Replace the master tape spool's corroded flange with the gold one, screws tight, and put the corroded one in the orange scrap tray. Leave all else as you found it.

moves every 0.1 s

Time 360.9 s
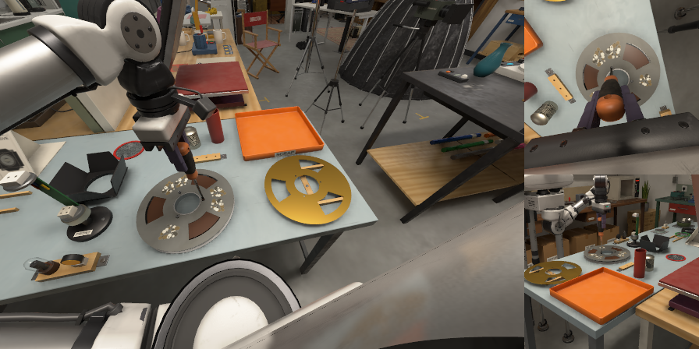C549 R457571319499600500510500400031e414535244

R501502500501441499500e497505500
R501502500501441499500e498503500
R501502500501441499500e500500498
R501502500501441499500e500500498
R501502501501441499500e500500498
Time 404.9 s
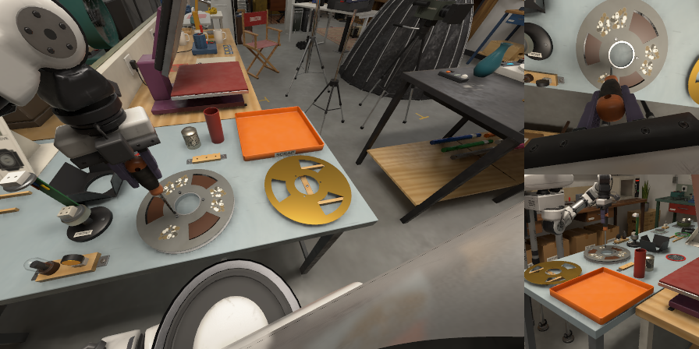C549 R443569306499600500589501546031e413542227

R499500500499558500500e499502501
R499499500500558500500e499502500
R499499500500559500500e499502500
R499500501500558500500e500500500
R499500501500558501500e501498499
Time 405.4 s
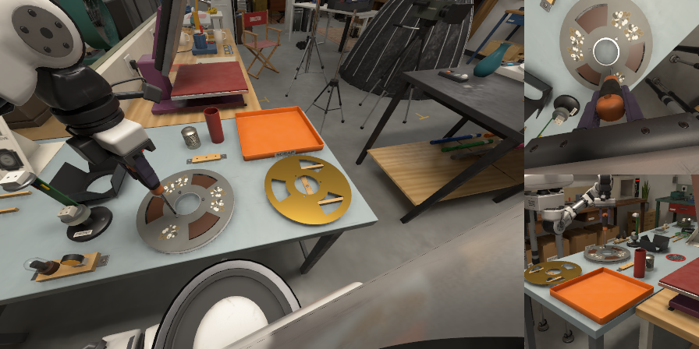C549 R442569306500600500590500456031e413542227

R500500501500558500500e500500501
R500500501500558500500e500500501
R500500501499558500500e499501503
R500499501500558501500e500500502
R500500501500558501500e500500501
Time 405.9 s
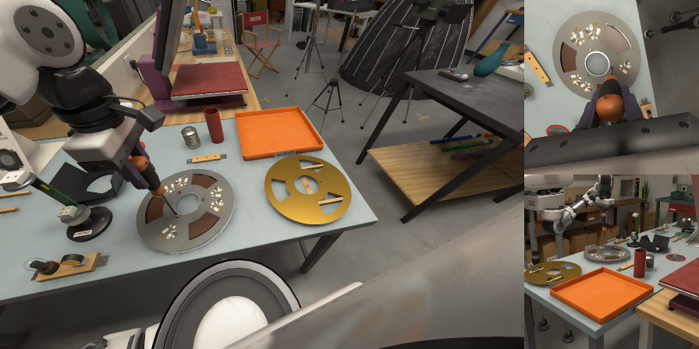C549 R442569306500600500499500400031e413543228

R500500501500558500500e500499500
R500500501499559500500e501497500
R501500501500559500500e500500501
R501501500500558501500e500500500
R501501500500558501500e498503503
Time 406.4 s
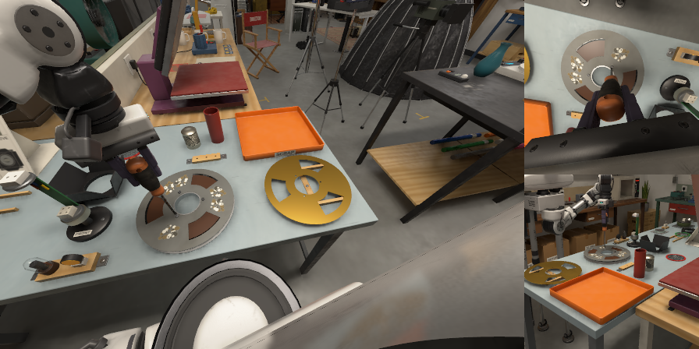C549 R443569307500600500413500450031e413543228

R501503500500542500500
R501507500500514500500
R500508500500483500500e506491492
R499504500500460500500e512480486
R499502500500447500500e510484489
